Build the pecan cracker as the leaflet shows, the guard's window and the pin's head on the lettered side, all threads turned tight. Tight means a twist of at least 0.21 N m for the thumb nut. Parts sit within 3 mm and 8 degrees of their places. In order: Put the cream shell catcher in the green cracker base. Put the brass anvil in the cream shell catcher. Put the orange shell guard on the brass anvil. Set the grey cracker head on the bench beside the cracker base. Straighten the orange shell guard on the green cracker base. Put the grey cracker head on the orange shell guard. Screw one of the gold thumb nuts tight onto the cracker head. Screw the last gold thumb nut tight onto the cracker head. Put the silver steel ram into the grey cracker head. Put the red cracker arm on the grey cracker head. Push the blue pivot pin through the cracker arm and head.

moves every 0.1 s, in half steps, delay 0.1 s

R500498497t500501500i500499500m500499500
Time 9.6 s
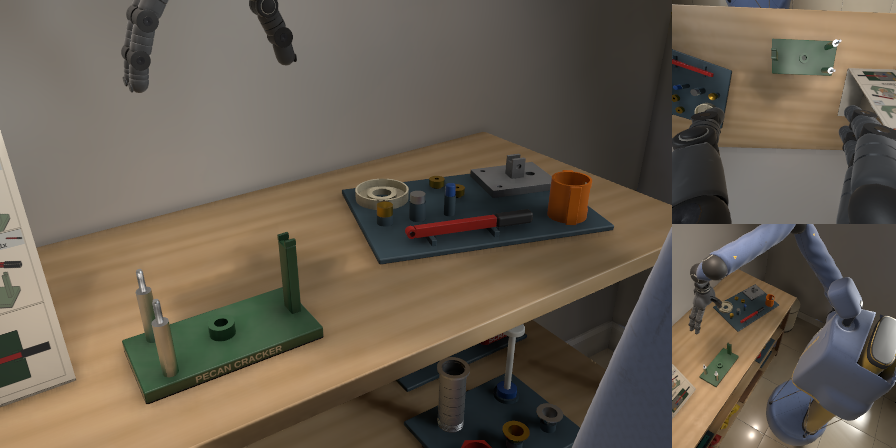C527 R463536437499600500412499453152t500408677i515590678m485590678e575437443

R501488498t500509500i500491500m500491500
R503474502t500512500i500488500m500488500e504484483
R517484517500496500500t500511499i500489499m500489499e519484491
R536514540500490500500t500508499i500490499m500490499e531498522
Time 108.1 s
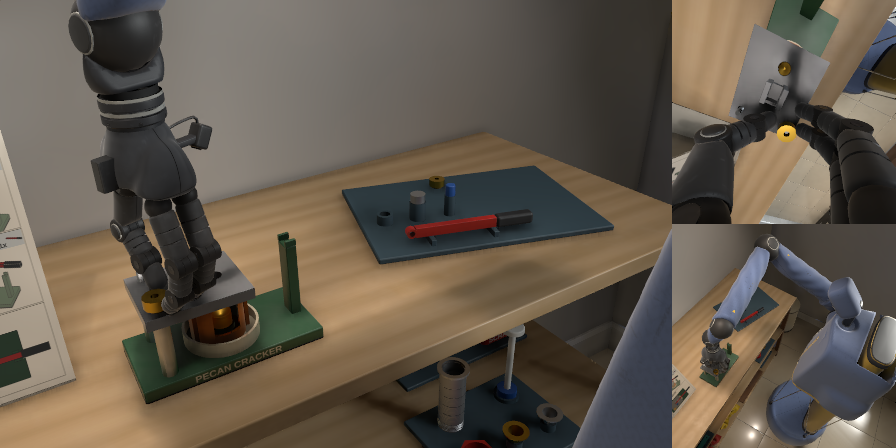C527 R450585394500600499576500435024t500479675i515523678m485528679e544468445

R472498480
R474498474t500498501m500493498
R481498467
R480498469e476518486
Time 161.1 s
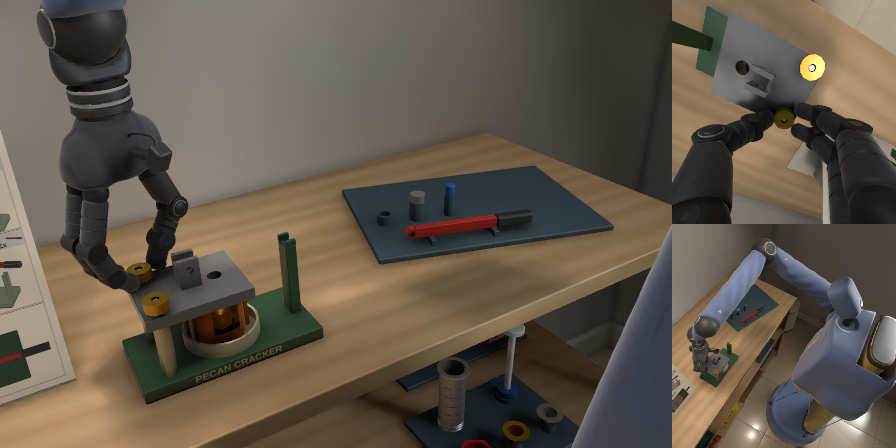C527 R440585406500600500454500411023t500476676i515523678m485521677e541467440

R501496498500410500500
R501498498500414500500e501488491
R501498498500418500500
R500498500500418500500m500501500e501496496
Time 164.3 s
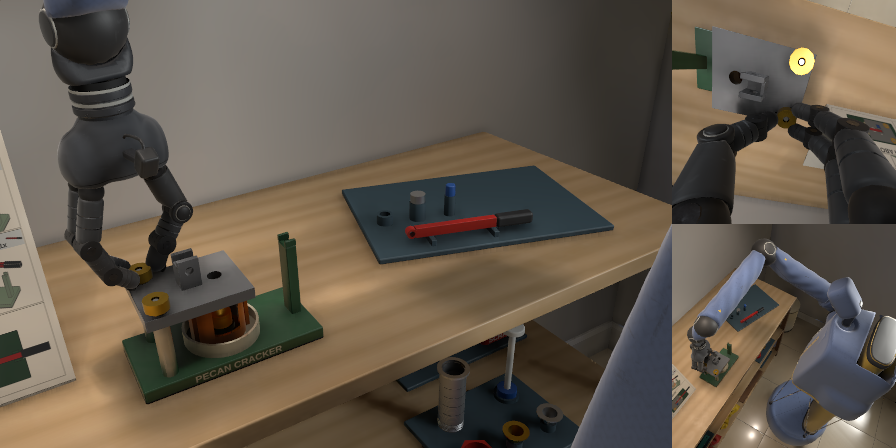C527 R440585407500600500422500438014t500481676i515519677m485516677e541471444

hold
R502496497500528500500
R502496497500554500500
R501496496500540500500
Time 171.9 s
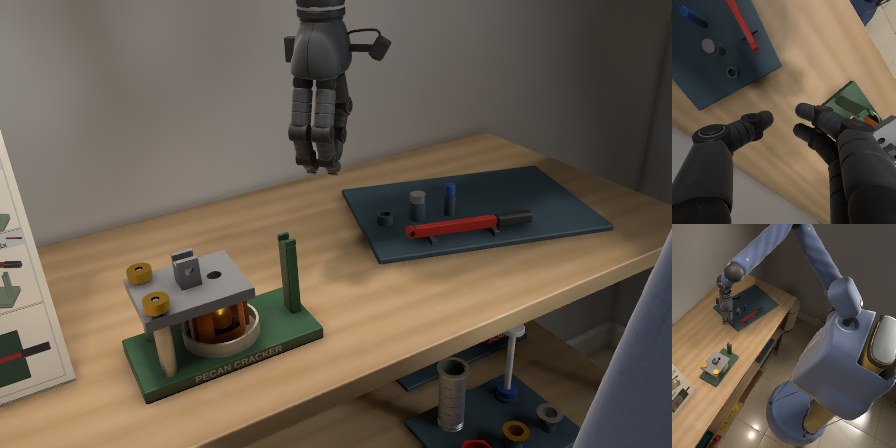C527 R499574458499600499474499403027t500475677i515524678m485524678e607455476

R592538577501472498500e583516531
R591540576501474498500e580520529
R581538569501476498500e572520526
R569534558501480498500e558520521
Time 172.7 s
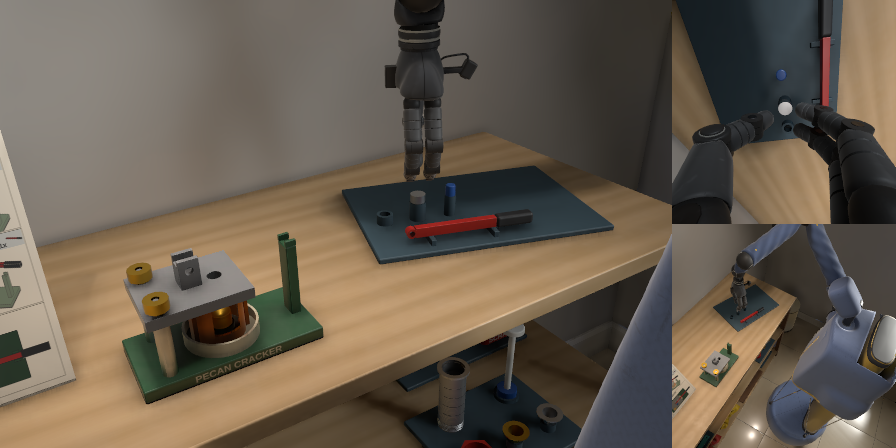C527 R528590483500600499503499400027t500475677i515524678m485524678e629462485

hold
hold
hold
hold
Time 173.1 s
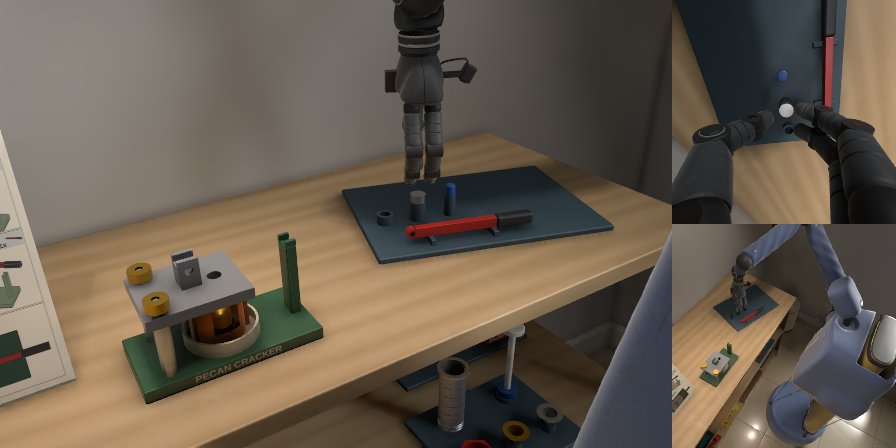C527 R528590483500600500503500400027t500475677i515524678m485524678e629461485

R498496496
hold
hold
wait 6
R498510496
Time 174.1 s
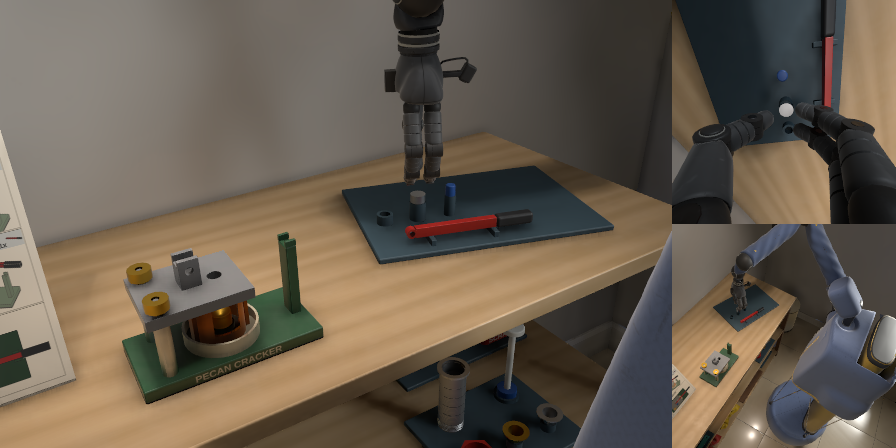C527 R528590483500600500503500400027t500475677i515524678m485524678e629461485

R498522496
R498530499
R500532500500500503500
R500528497
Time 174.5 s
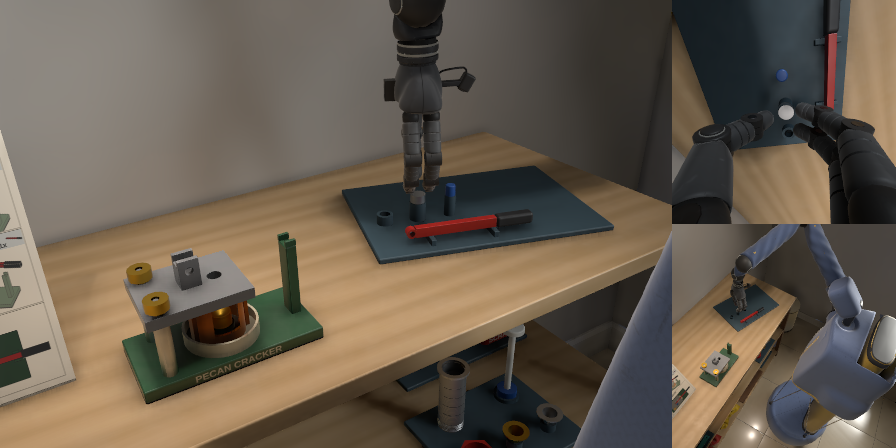C527 R528596483500600500503500400027t500475677i515524678m485524678e628466487

R501522496
hold
R498502496
hold
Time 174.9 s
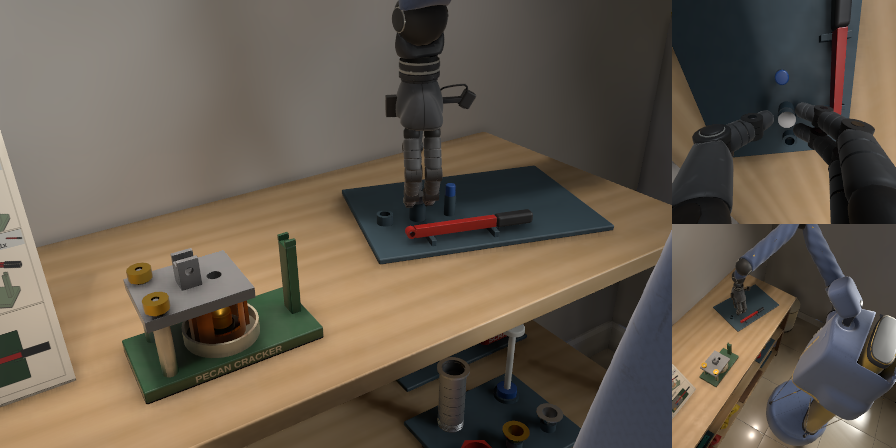C527 R528600483499600500503500400027t500475677i515524678m485524678e628468488

R500498497
Rt500505500i500497501m500496500
Rt500506500i500490501m500495500
Rt500506499i500494500m500495500
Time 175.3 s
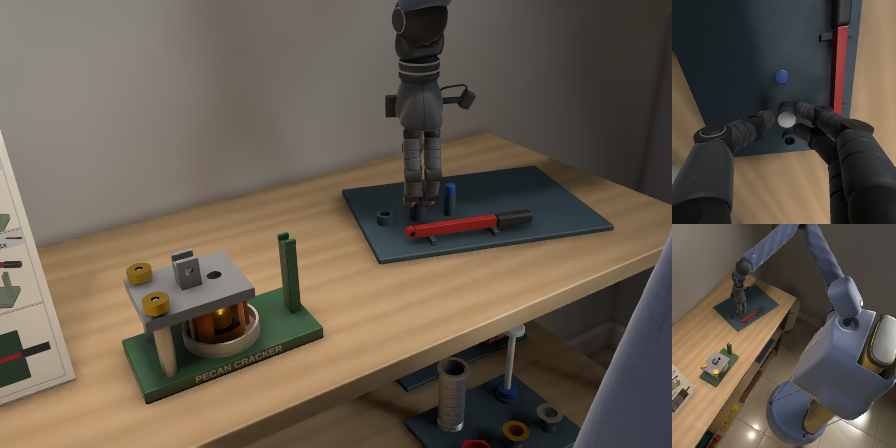C527 R528600483499600500503500400018t500479677i515520679m485521678e628468488

Rt500506500i500494500m500495500
Rt500501500i500500499m500495500
Rt500504498i500495498m500498499
Rt500511495i500489496m500493497
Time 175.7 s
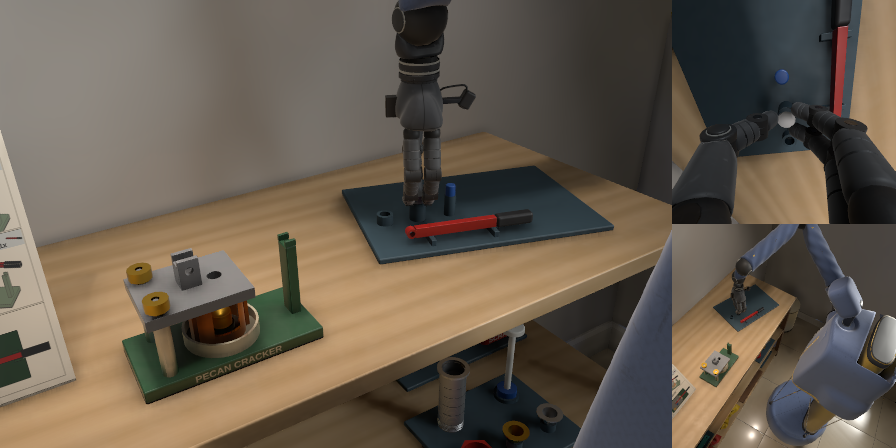C527 R528600483499600500503500400014t500481677i515518678m485517678e628468488

Rt500516493i500486495m500490496
R500496497m500490496
R500484497i500486495m500490496
R500474497
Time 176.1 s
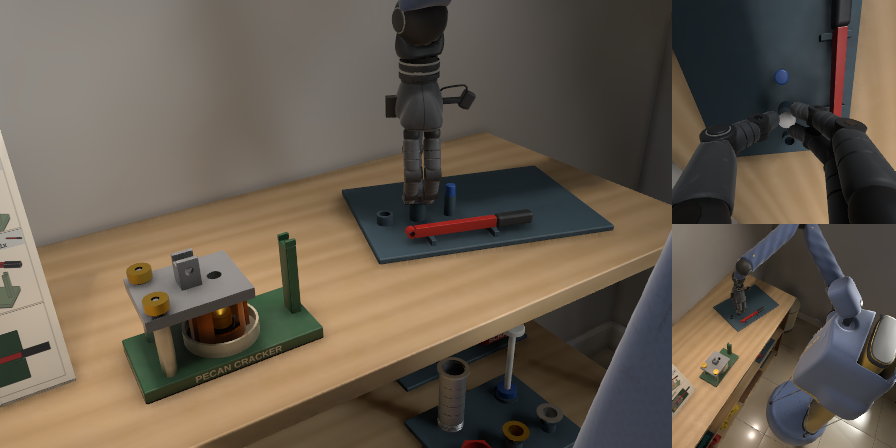C527 R528599483499600500503500400011t500483676i515517678m485516677e628467488

R500468497e502482490
R498466499t500515493
R497462498t500517492i500484494m500488495
R498458496t500519491i500482493m500487495
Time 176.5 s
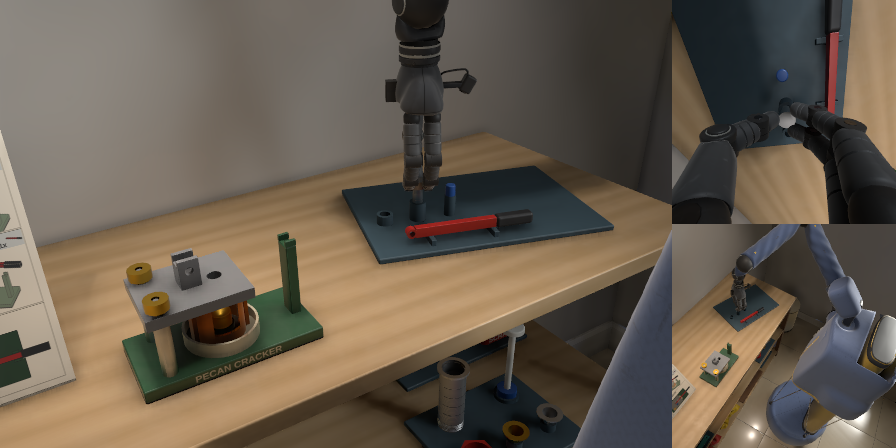C527 R528591483499600500503500400011t500483676i515517678m485516677e630463486

R491442489501496498500t500520490i500481492m500485494
R478424475501492498500t500521490i500480492
R454422448500484500500e468456465
R434430424500478500500m500484494e443456460
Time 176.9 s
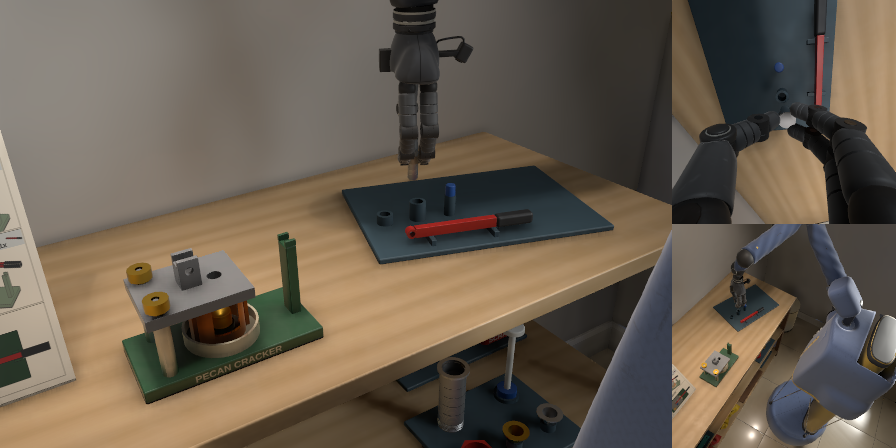C527 R521576475499600500512500401010t500483675i515517678m485516677e627455480

R420442409501474498500e426462460
R415450406500470500500e421468459
R413460405498468499500e418474460
R414466400497470500500e415480457
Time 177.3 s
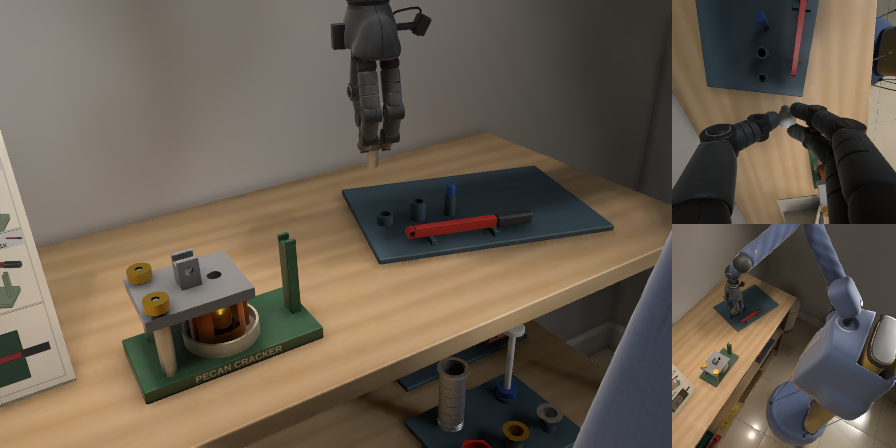C527 R502566455500600500534500406010t500483675i515517678m485516677e609446470

R412478399499470502500e413486456
R412488399500468500500e409494456
R410500398500468500500t500520491i500481492m500486494e403502457
R410512398499470502500e403506454
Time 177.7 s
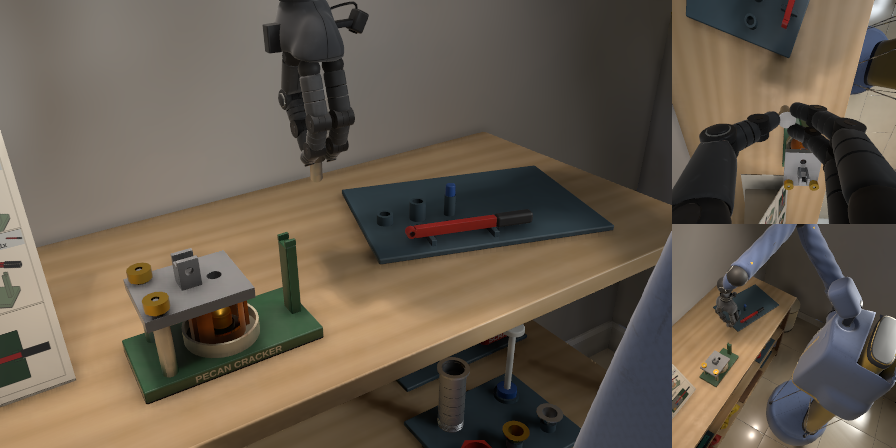C527 R485565436500600500553500415010t500483675i515517678m485516677e588443459

R411522401499470502500e404512452
R414526403499470502500e405518450
R421526410499472502500e414520452
R434524424500476503500
